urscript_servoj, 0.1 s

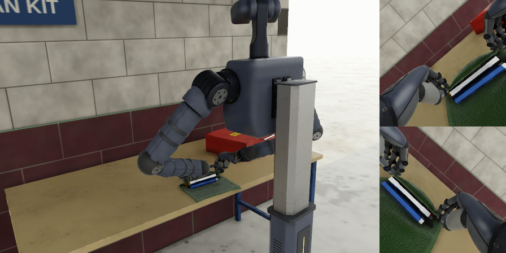R joints -5 36 -54 109 -50 -43 83, 404 -114 58, 45 9 -89, 87 18 46, 0, tips 19 45 122, 24 60 126, 4 55 125, -13 51 121, -28 53 110. L joints 25 38 -89 106 -44 -60 99, 419 78 60, 45 -11 -89, -86 21 -46, 0, tips 18 -44 122, 24 -58 126, 4 -55 126, -12 -49 122, -28 -51 110. Torso joints 872. Base. Camera -714 912 697, 77 -58 -25, -61 -79 -4
servoj([-0.0858, 0.6331, -0.9376, 1.8957, -0.8814, -0.7567, 1.4497]) # right
rq_move(255) # right
set_thumb([0.019, 0.045, 0.122]) # right
set_index([0.024, 0.060, 0.126]) # right
set_middle([0.004, 0.055, 0.125]) # right
set_ring([-0.013, 0.051, 0.121]) # right
set_little([-0.028, 0.053, 0.110]) # right
servoj([0.4357, 0.6710, -1.5602, 1.8521, -0.7723, -1.0555, 1.7308]) # left
rq_move(255) # left
set_thumb([0.018, -0.044, 0.122]) # left
set_index([0.024, -0.058, 0.126]) # left
set_middle([0.004, -0.055, 0.126]) # left
set_ring([-0.012, -0.049, 0.122]) # left
set_little([-0.028, -0.051, 0.110]) # left
set_torso([0.872])
set_base([0.000, 0.000, 0.0000])

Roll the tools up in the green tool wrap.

servoj([-0.0949, 0.6316, -0.9339, 1.8893, -0.9083, -0.7484, 1.4707]) # right
set_thumb([0.019, 0.068, 0.110]) # right
set_index([0.020, 0.040, 0.118]) # right
set_middle([0.004, 0.049, 0.122]) # right
servoj([0.4312, 0.6702, -1.5603, 1.8492, -0.7842, -1.0563, 1.7385]) # left
set_thumb([0.018, -0.067, 0.111]) # left
set_index([0.020, -0.040, 0.119]) # left
set_middle([0.004, -0.046, 0.121]) # left
